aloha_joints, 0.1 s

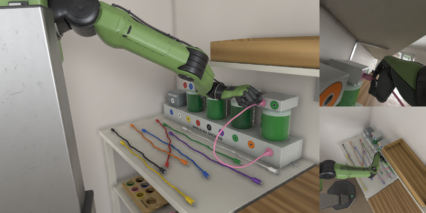R joints -16 62 66 -108 139, 125 -750 227, -41 -61 -68, -69 -28 66, 0, tips 16 37 105, 19 55 108, 6 44 64, -10 42 56. Torso joints 893. Base. Camera -677 -236 508, 95 -16 -28, -18 -98 -6
[-0.282, 1.083, 1.148, -1.885, 2.418, 0.00, 0.016, 0.037, 0.105, 0.019, 0.055, 0.108, 0.006, 0.044, 0.064, -0.010, 0.042, 0.056, 0.893, 0.000, 0.000, 0.000]

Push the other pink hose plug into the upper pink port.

[-0.323, 1.095, 1.187, -1.918, 2.415, 0.00, 0.019, 0.049, 0.099, 0.022, 0.039, 0.099, 0.006, 0.045, 0.063, -0.010, 0.043, 0.055, 0.893, 0.000, 0.000, 0.002]
